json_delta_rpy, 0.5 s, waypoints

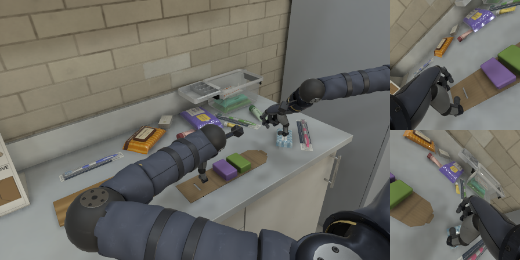R 560 -205 69, 4 0 -100, 100 7 4, 25, tips 16 18 108, 17 73 107, 6 43 73, -10 41 65, -21 39 59. L 541 139 54, 2 0 -100, -100 -4 -2, 23, tips 16 -20 107, 16 -74 107, 6 -43 74, -10 -40 65, -21 -39 59. Base. Camera -9 444 600, 74 -42 -52, -53 -85 -6

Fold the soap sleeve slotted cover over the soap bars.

{"right": {"position": {"x": -2.8, "y": 31.3, "z": -23.7}, "rotation": {"roll": -0.1, "pitch": 0.5, "yaw": -1.1}, "grip": 0.29, "thumb": {"thumb_x": 0.1, "thumb_y": -1.3, "thumb_z": -1.0}, "index": {"index_x": -0.3, "index_y": 2.7, "index_z": 0.2}, "middle": {"middle_x": 0.0, "middle_y": 0.0, "middle_z": 1.7}, "ring": {"ring_x": -0.2, "ring_y": -0.5, "ring_z": 1.6}, "little": {"little_x": 0.5, "little_y": -0.1, "little_z": 0.9}}, "left": {"position": {"x": -1.6, "y": 52.7, "z": -11.5}, "rotation": {"roll": -0.1, "pitch": 1.0, "yaw": -1.5}, "grip": 0.28, "thumb": {"thumb_x": 0.1, "thumb_y": 2.9, "thumb_z": -0.2}, "index": {"index_x": -0.4, "index_y": -2.3, "index_z": 0.3}, "middle": {"middle_x": -0.5, "middle_y": 0.0, "middle_z": 0.3}, "ring": {"ring_x": 0.0, "ring_y": 0.0, "ring_z": 1.2}, "little": {"little_x": 0.1, "little_y": 0.5, "little_z": 0.3}}}
